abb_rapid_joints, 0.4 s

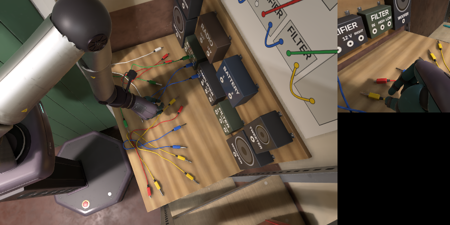R joints -12 67 7 118 43 -60 53, 515 47 77, 60 24 -77, 38 -93 0, 0, tips 15 37 125, 16 56 126, 6 43 74, -10 40 67, -22 39 60. Torso joints 840. Base. Camera 404 -233 892, 15 27 -95, 92 -38 4
MoveAbsJ [-12.0,66.7,6.9,118.2,43.2,-60.2,52.8], vmax, fine, tool0;
g_MoveTo 0.0;
Set_thumb [15.2,37.5,124.7];
Set_index [16.0,55.9,125.7];
Set_middle [6.3,43.3,73.8];
Set_ring [-9.9,40.1,66.5];
Set_little [-21.6,39.2,59.9];
Set_torso [839.8];
Set_base [0.0,0.0,0.0];

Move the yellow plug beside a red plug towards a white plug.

MoveAbsJ [-11.8,68.5,6.5,115.0,43.1,-59.0,51.8], vmax, fine, tool0;
g_MoveTo 5.9;
Set_thumb [15.2,32.1,124.7];
Set_index [15.1,62.7,125.6];
Set_middle [6.3,43.3,73.7];
Set_ring [-10.7,40.2,66.0];
Set_little [-21.2,38.5,59.4];
Set_base [0.2,0.0,0.0];
